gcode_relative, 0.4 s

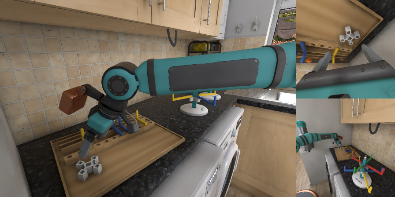R 535 681 103, 32 37 -87, -76 65 0, 96. Base. Camera 132 698 363, 85 -43 -31, -46 -89 -2

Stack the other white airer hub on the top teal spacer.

G91 G1 X-1.5 Y10.3 Z-29.5 A-0.1 B-0.3 C0.6 S96.4
